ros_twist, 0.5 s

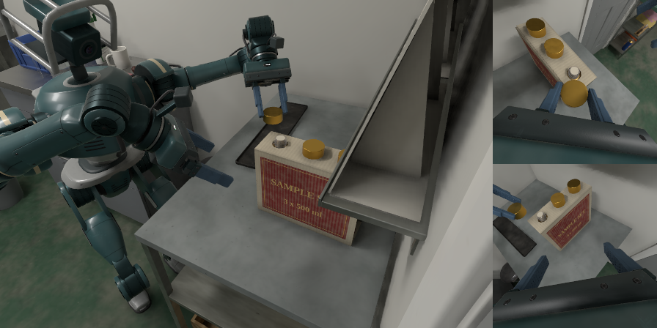R 589 21 288, 28 65 -71, 92 -39 1, 105. L 514 263 264, 56 -40 -72, -59 -81 0, 48. Base. Camera 983 -248 656, -59 52 -63, 70 72 -6

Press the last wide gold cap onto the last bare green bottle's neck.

right_twist: {linear: {x: 0.000, y: 0.000, z: 0.000}, angular: {x: 0.00, y: 0.00, z: 0.00}}
right_gripper: {position: 0.105}
left_twist: {linear: {x: 0.011, y: -0.009, z: 0.003}, angular: {x: 0.00, y: 0.00, z: 0.00}}
left_gripper: {position: 0.038}
cmd_vel: {linear: {x: 0.000, y: 0.000}, angular: {z: 0.000}}
